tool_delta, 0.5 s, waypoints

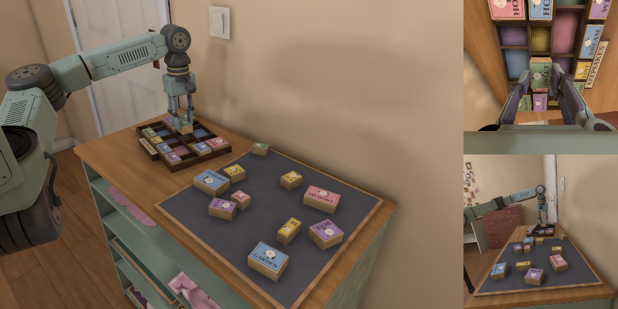R -154 419 866, 0 100 0, -82 0 -57, 37. Base. Camera 494, 0 53 84, 100 0 0

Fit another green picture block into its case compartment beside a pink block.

R500499510500500500490 B499500500
